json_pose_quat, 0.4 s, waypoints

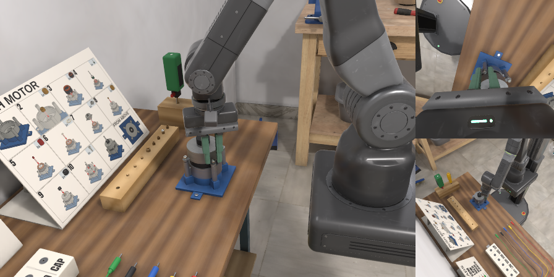R 390 0 100, 0 0 -100, 92 40 0, 15. Camera 178 674 579, 27 -81 -52, -96 -27 -7
{"arm": {"position": [0.390, 0.000, 0.100], "rotation": [0.001, 0.549, 0.836, -0.001], "gripper": 0.015}}

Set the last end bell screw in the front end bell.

{"arm": {"position": [0.402, 0.009, 0.155], "rotation": [0.002, 0.577, 0.816, -0.001], "gripper": 0.020}}
